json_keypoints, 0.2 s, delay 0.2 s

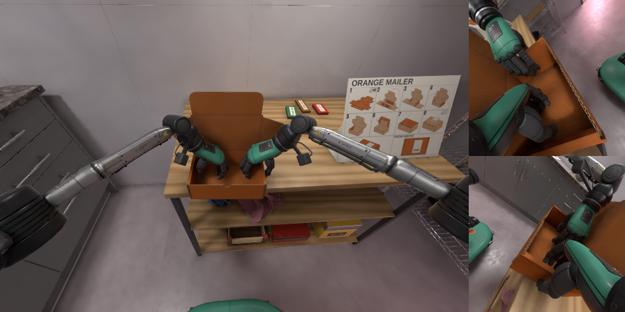R 501 -109 819, -1 1 -100, 8 100 1, 35, tips 15 21 124, 21 70 125, 4 73 125, -12 69 121, -27 71 109. L 523 44 802, -1 16 -99, -6 99 16, 40, tips 15 -19 125, 21 -74 125, 4 -74 125, -12 -75 122, -28 -76 109. Base. Head -4 38. Camera 142 -6 1286, 70 -5 -72, -7 -100 1
{"right": {"points": [502.0, -111.0, 939.2, 499.2, -137.0, 818.9, 503.4, -81.7, 819.6], "thumb": [15.2, 21.1, 124.0], "index": [20.7, 70.1, 124.7], "middle": [4.3, 73.1, 125.3], "ring": [-12.4, 68.7, 121.4], "little": [-27.3, 70.7, 109.2]}, "left": {"points": [523.8, 24.8, 920.1, 521.2, 73.2, 806.3, 524.7, 14.1, 796.8], "thumb": [15.2, -19.4, 124.6], "index": [20.9, -74.4, 125.2], "middle": [3.6, -74.3, 125.3], "ring": [-12.2, -74.7, 121.5], "little": [-27.5, -76.4, 109.3]}, "base": [0.0, 0.0, 0.000], "head": [-0.069, 0.664]}

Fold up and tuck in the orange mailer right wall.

{"right": {"points": [504.6, -110.2, 925.9, 501.8, -129.1, 805.6, 504.9, -87.9, 806.2], "thumb": [15.2, 25.1, 124.0], "index": [20.7, 69.8, 125.7], "middle": [4.5, 72.9, 125.3], "ring": [-12.4, 68.0, 121.4], "little": [-27.4, 70.5, 109.2]}, "left": {"points": [524.1, 23.5, 907.1, 520.7, 79.0, 795.4, 524.7, 11.4, 782.9], "thumb": [15.3, -19.9, 124.6], "index": [21.3, -91.8, 126.4], "middle": [3.5, -74.5, 125.4], "little": [-27.6, -76.5, 109.3]}}
